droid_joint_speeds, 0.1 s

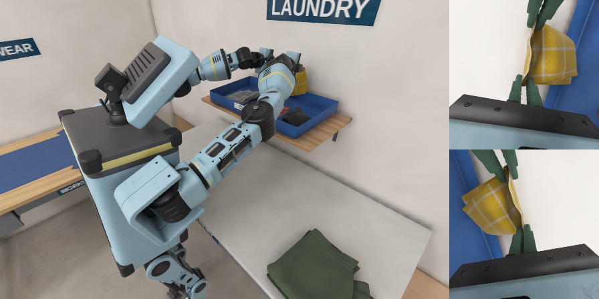R joints 114 5 -89 38 -118 36 -50, 783 -63 556, 94 22 -26, 27 0 96, 3. L joints 115 1 -93 34 63 -37 -47, 782 44 551, 94 -19 -28, -28 0 -96, 11. Torso joints 517. Base. Camera -108 -645 860, 49 64 -59, 77 -64 -6

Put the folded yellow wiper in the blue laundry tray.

[0.00, 0.00, 0.00, 0.01, 0.00, 0.00, 0.01, 1.00, 0.00, 0.01, 0.00, 0.01, 0.00, 0.00, 0.01, 0.95, 0.000, 0.000, 0.000, 0.00]
